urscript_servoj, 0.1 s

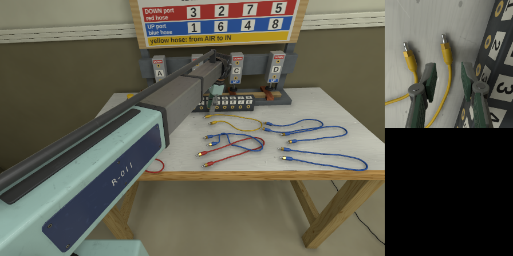R joints 23 85 200 200 9 -93 -128, 826 -292 61, -6 20 -98, 97 26 0, 32. Torso joints 715. Base. Camera 27 -236 563, 78 4 -62, 2 -100 -5
servoj([0.4047, 1.4882, 0.200, 0.200, 0.1618, -1.6189, -2.2364])
rq_move(170)
set_torso([0.715])
set_base([0.000, 0.000, 0.0000])

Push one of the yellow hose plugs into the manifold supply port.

servoj([0.3987, 1.4631, 0.198, 0.198, 0.1635, -1.5922, -2.2267])
rq_move(186)
